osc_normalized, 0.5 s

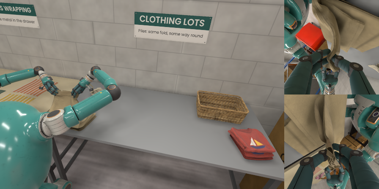R 455 -86 180, -43 57 -70, -84 4 55, 0, tips 0 -8 146, 12 8 147, -12 8 148. L 452 64 172, -36 -79 -50, 84 -3 -55, 0, tips 0 4 144, 12 -10 147, -12 -11 146. Base. Camera -439 -762 828, 84 17 -52, 22 -97 4

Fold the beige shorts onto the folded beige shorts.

[0.219, 0.016, -0.281, 0.051, 0.215, -0.011, 1.00, 0.000, 0.000, 0.000, 0.000, 0.000, 0.000, 0.000, 0.000, 0.000, 0.213, 0.023, -0.261, -0.018, 0.209, 0.037, 1.00, 0.000, 0.000, 0.000, 0.000, 0.000, 0.000, 0.000, 0.000, 0.000, 0.000, 0.000, 0.000]
